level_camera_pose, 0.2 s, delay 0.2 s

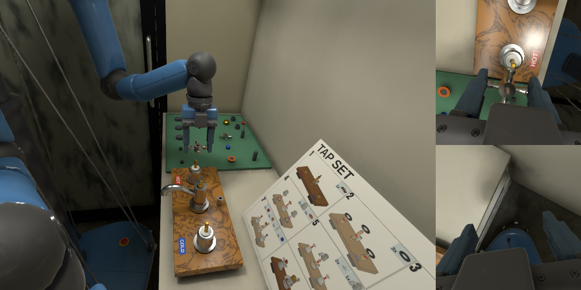R -90 379 42, 19 97 -16, -66 0 -75, 94. L -18 363 520, 3 99 -16, -98 0 -18, 57. Base. Camera 511, 6 56 83, 99 -11 0
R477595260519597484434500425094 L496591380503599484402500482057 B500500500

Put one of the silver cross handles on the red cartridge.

L495593374503599485402500480047
